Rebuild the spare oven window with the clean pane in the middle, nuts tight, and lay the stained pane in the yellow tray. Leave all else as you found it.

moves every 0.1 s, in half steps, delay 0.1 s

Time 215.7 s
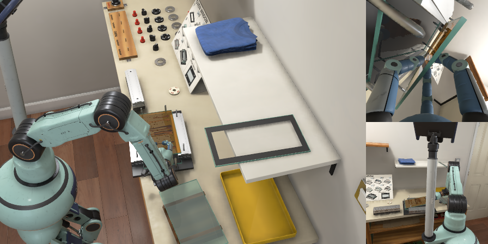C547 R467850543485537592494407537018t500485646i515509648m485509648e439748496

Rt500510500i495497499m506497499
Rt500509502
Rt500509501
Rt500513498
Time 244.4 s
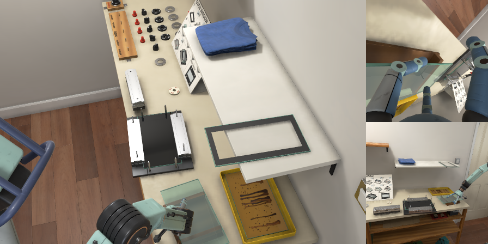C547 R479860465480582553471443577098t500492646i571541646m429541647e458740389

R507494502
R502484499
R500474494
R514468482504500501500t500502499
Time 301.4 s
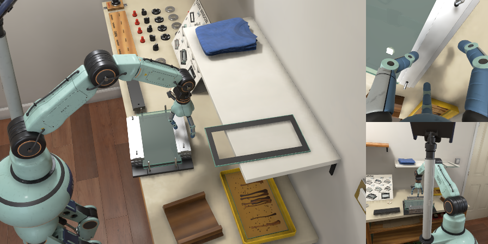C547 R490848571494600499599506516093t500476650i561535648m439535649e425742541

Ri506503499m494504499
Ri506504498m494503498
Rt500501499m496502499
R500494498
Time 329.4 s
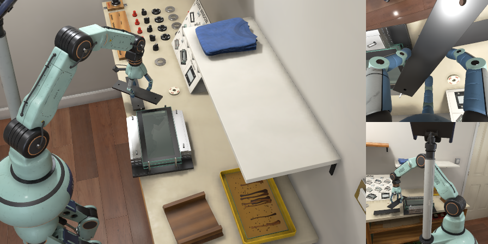C547 R441840617497600494541507591071t500459649i537526649m464526648e400730562

R520500400498400500500
R522498399498400499500
R521498398500398498500
R521498398498398500500
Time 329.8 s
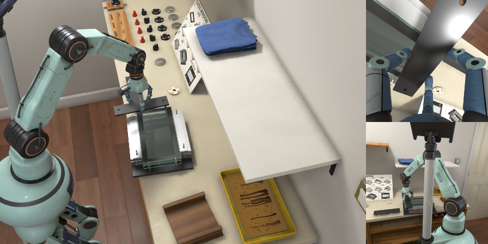C547 R446840595502600494466507594071t500459649i537526649m464526648e399722550

R521498398498398500500
R521498398498398499500
R520498400498402499500
R518498411498412499500
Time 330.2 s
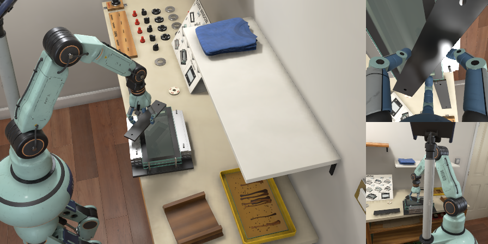C547 R450840573506600497410507544071t500459649i537526649m464526648e398716537

R516500426498426500500
R511498448498448500500
R507498469500468498500
R503498487500484498500
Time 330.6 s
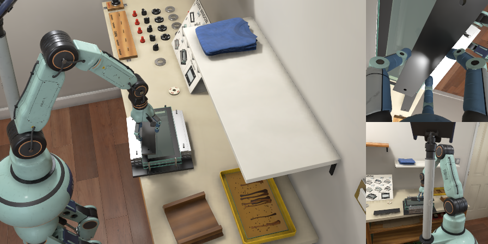C547 R454840557506600501401507491071t500459649i537526649m464526648e398713530

hold
hold
R480502509
R457504517
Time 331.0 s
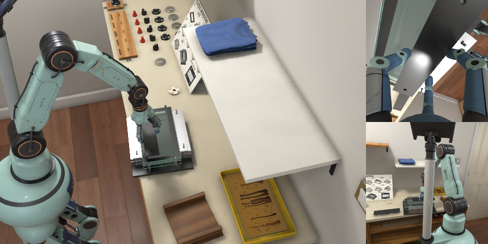C547 R454840555507600501402507484071t500459649i537526649m464526648e397713529

R444504523
R440506526
R448510524
R461514516
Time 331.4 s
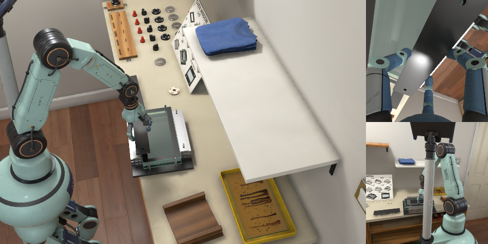C547 R443841560508600501402508484071t500459649i537526649m464526648e393711530

R476516510
R489516505
R496514501
R500512500
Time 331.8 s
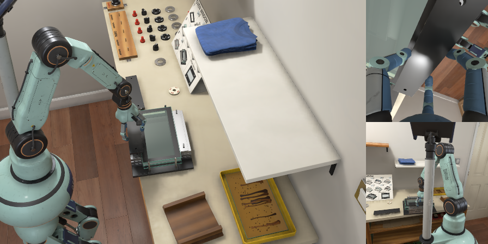C547 R437845562507600501402507484071t500459649i537526649m464526648e392711532

R500510500
R500506500
R500504500
hold
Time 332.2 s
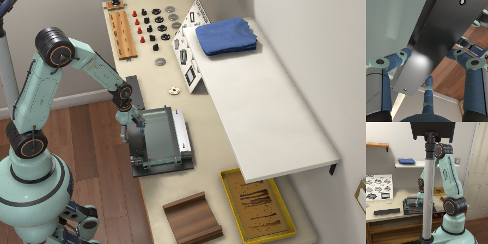C547 R437847562507600501401507484071t500459649i537526649m464526648e394712533

hold
hold
R500504500
R500508500
R499508502
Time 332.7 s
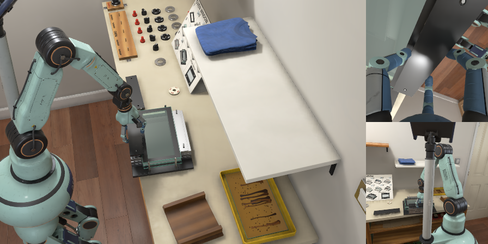C547 R437848562507600501401507484071t500459649i537526649m464526648e395713534

R497506505
R496504501
R495502495
R499502494
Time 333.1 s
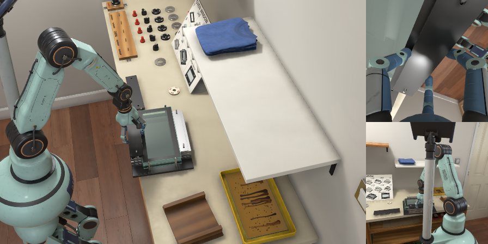C547 R437850563507600501401507485071t500459649i537526649m464526648e396713534

R504502493
R505502497
R505502503
R501500506
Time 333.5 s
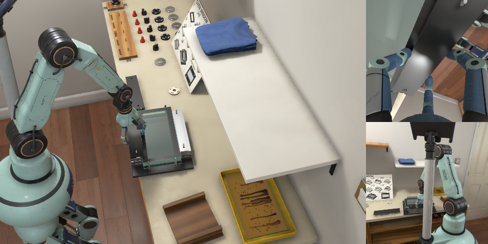C547 R437850562507600501402507484071t500460649i537526649m463526648e396714534

R496500507
R492500502
R493502496
R497502497
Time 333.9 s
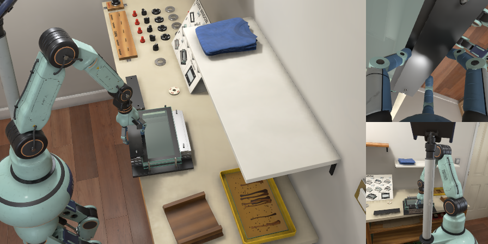C547 R437851563507600501401507484071t500460649i537526649m464527648e396714535

R501502498
hold
hold
R500500500
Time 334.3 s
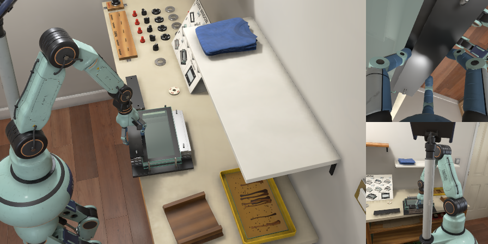C547 R437851562507600501401507484071t500460649i537526649m464526648e397714535

hold
R500500500t500514497i496494499m503494499
Rt500505499i499497500m501497500
Rt500499500i501500500m499500500
Rt500496500i503501500m497501500
Rt500495500i505502500m495502500
Rt500484498i514504499m486504499
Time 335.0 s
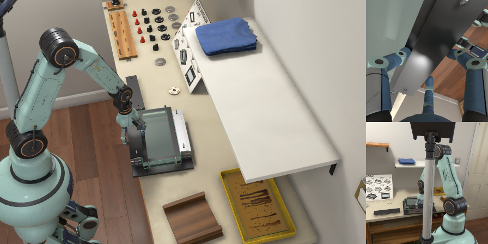C547 R437851562507600501401507484074t500457649i538527649m463528648e397714535

Rt500489498i511502498m488502499
Rt500495498i504499498m495499499
Rt500502499i497497499m502496499
Ri497497499
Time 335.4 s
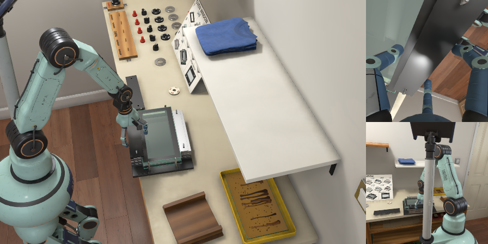C547 R437851562507600501401507484095t500446647i548529647m452529647e397714535

hold
Rt500501500
Rm501498500
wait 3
R500476506500508500500t500495500i504502500m496501500
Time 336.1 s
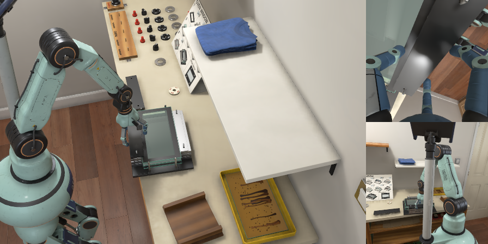C547 R437851562507600501401507484089t500448647i546527646m454527647e397714535

R498454517500518500500m496502500
R498454540500538500500m496502500
R497466561500560502500
R497482583500582502500m500501500
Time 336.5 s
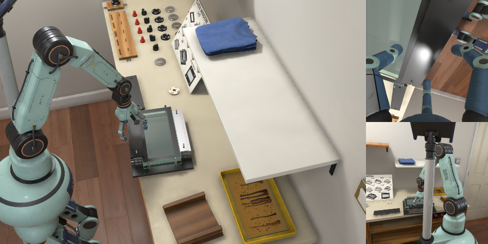C547 R437844566508600500400508499097t500443647i549528646m451528647e392711534

R494494599500598502500
R492500605500606500500
R492500607502608500500
R494500605502608500500
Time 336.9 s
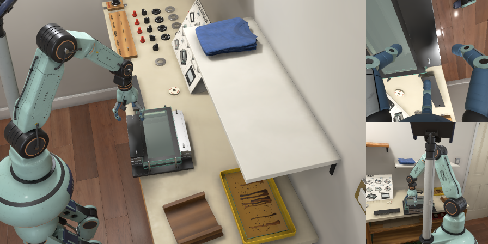C547 R436841586505600495423508564098t500443647i549529646m451529647e393716544

R494500605502608501500
R494502605502608501500
R494502605502606500500
R493500603502604500500
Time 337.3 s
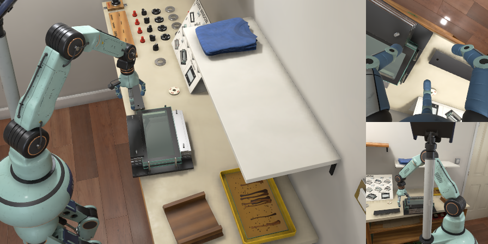C547 R434841607501600492484508598098t500443647i549529646m451529647e396725558

R493500603502606500500
R495502602502608501500
R495504600502604501500
R495512586502590500500
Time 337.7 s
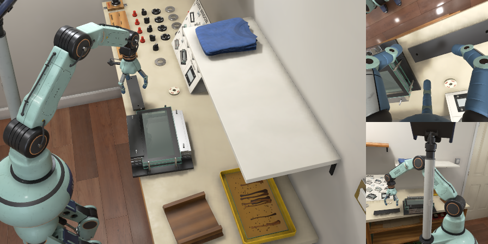C547 R432842632495600494568508573098t500443647i549529646m451529647e398736570

R496524571502572500500
R497536546502546500500
R500544523502526500500
R500538508502512500500
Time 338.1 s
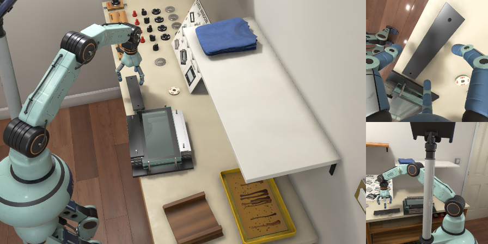C547 R431846648493600497596508527098t500443647i549529646m451529647e398749580

R500526502
R502512500
hold
R500500500
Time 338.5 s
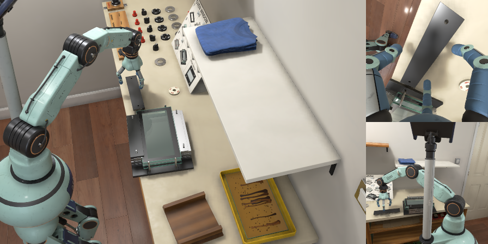C547 R431852649493600498597507522098t500443647i549529646m451529647e399752581

hold
R501502498
R507512488500498500500
R512524481
R513534478500498500500
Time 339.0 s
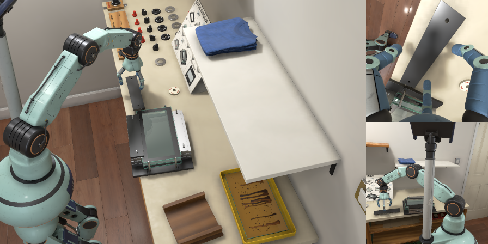C547 R432853648493600498597507523098t500443647i549529646m451529647e399752581

R513536480
R509534487
R503530495
R501524498
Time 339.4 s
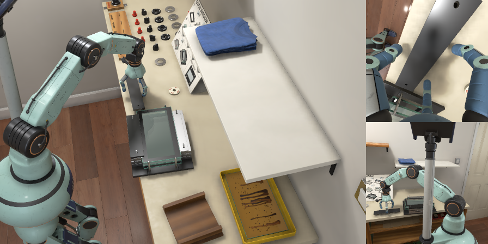C547 R434861644493600498597508523098t500443647i549529646m451529647e402754580

R502518500
R500510500
hold
hold
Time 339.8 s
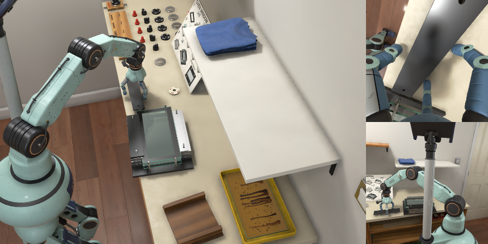C547 R435865644493600498597507523098t500443647i549529646m451529647e403756581

Rt500512500i491495500m509494500
Rt500519501i487493501m513492501
Rt500519501i488493501m513492501
Rt500517500i489493501m512492500
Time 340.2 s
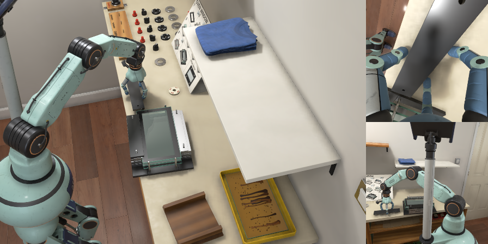C547 R434865644493600498597507523081t500453647i543525647m457525647e402756581

Rt500519498i489491499m513490498
Rt500522496
Rt500523495i493490499m508490498
Ri494490499m506489498
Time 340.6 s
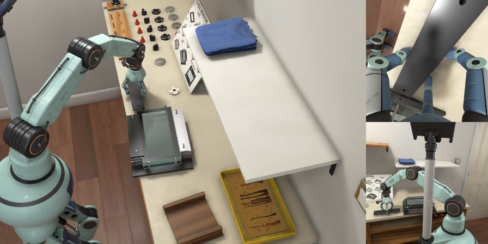C547 R434865644493600498597507523070t500458649i537525648m465525648e402756581

Rt500521496i495489500m505488499
Ri496489499m504488499
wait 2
R500500500
R500496500
R500490500
R500482500
R500474500
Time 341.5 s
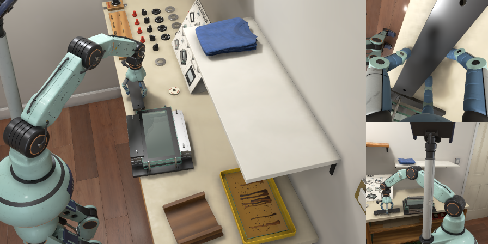C547 R434864644493600498597507523071t500459649i537526648m464526648e402755581

R500472500
R500480500
hold
hold
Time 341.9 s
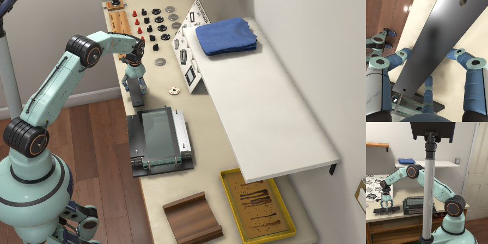C547 R434859644493600498597507523071t500459649i537526648m464526648e402752580

hold
R500472500
R500444498
R502430493
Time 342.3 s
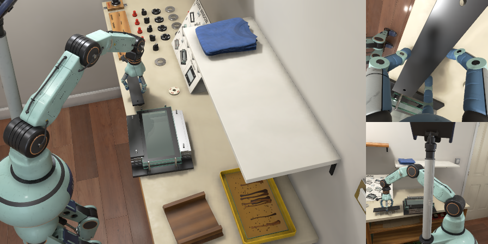C547 R435855644493600498597507523071t500459649i537526648m464526648e401751579

R507434486
R517446469
R529460451
R542476429500502500500
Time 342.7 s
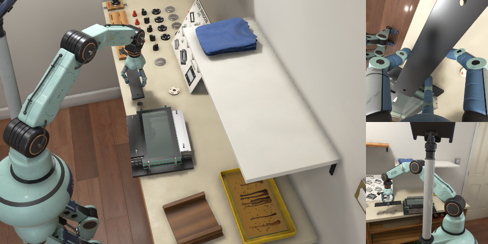C547 R437842639493600499597507523071t500459649i537526648m464526648e400743574

R549490417500504500500
R553498410
R553500408498502500500
R553498410498504500500
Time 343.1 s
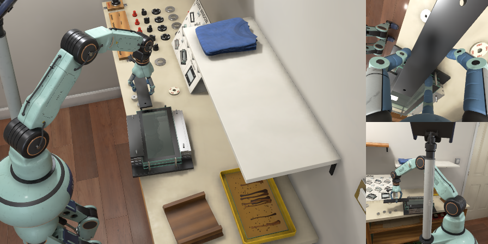C547 R448841621493600499597507522071t500459649i537526648m464526648e404736564

R553498410
R553498408500502498500
R554498406500504498500
R553498408
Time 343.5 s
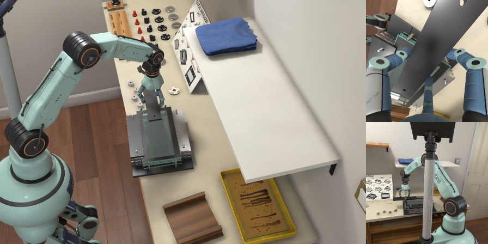C547 R458840604493600499598507520071t500459649i537526648m464526648e408731554

R550500413498502500500
R545500425498502500500
R537498437
R524498457498502500500
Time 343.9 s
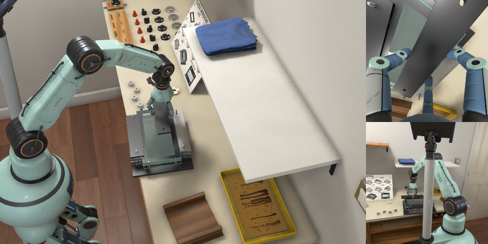C547 R470841583493600499598507517071t500459649i537526648m464526648e413730545

R512498476
R508500490
hold
hold
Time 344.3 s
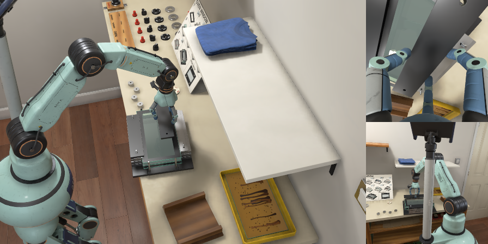C547 R473841578493600499598507517071t500459649i537526648m464526648e414730542

R498498500
R502498500
R520500491
R541504481
R554506476
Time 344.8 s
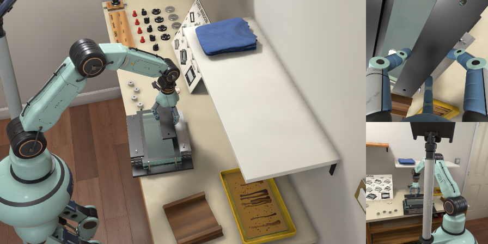C547 R476841577493600499598507517071t500459649i537526648m464526648e415731542

R558506475501500498500
R550510477
R537512482500500500500
R524514490
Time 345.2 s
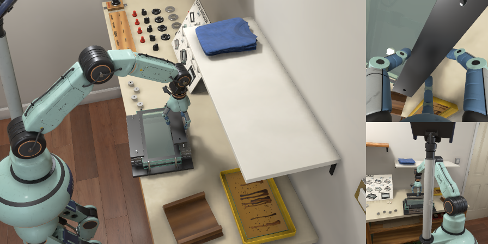C547 R487843572493600499598507517071t500459649i537526648m464526648e422737541

R512516497
R504516499
R500514500
R500510500
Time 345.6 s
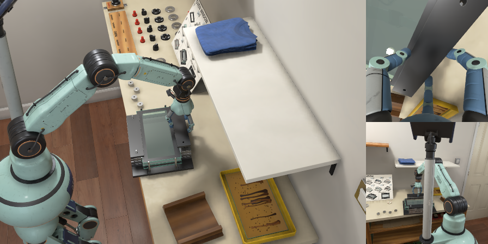C547 R489846571493600499598507517071t500459649i537526648m464526648e425741541

R500506500
hold
hold
hold
R500504500
